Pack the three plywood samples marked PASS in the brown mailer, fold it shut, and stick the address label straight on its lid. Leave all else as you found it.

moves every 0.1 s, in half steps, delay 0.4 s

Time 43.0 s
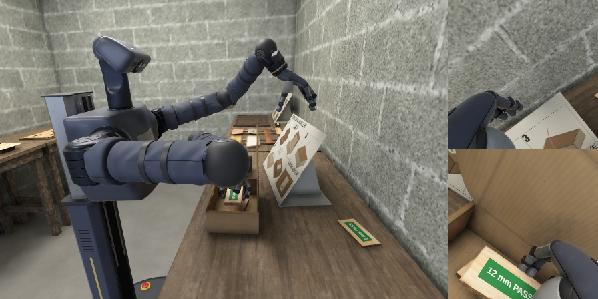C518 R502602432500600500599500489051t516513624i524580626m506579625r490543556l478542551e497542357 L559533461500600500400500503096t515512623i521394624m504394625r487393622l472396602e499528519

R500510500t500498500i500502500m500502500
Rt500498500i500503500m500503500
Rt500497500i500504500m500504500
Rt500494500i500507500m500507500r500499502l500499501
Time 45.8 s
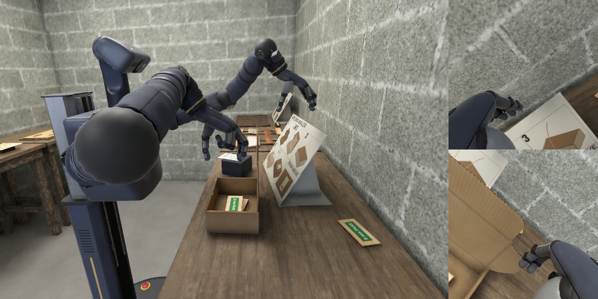C518 R496551397501600501600499497069t515505625i524589626m506589626r490540566l479540559e466521320 L559533460500600500400500503096t515512623i521394624m504394625r487393622l472396602e499528519

R558510488499498499500e506510500
R568520495499496499500e513512504
R575530499500496500500e521518507
R583540505501496499500e535532516
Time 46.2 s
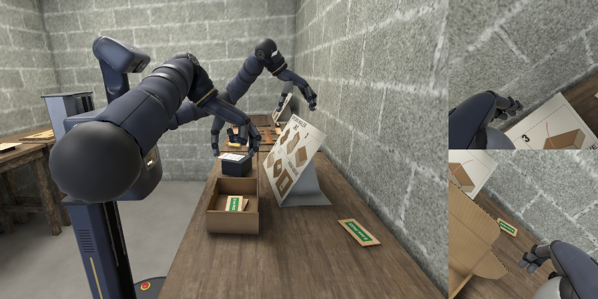C518 R504547390500600500600500500069t515505625i524589626m506589626r490540566l479540559e461524315 L559533460500600500400500503096t515512623i521394624m504394625r487393622l472396602e499528519

R590548509500496497500e539532520
R592552511
R593550512501496499500
R593550512501496499500
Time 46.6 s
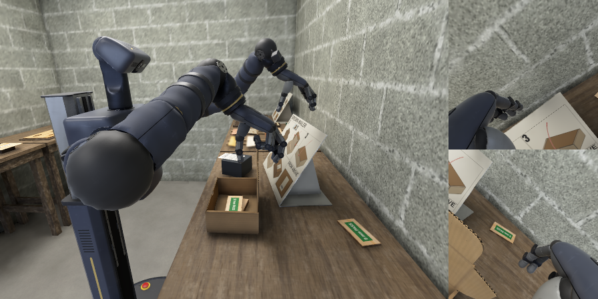C518 R519552389499600500600501502069t515505625i524589626m506589626r490540566l479540559e464527316 L559533460500600500400500503096t515512623i521394624m504394625r487393622l472396602e499528519

R592552511500496497500
R593552512e539522537
R593550512501498499500e541516544
R592550514501496499500
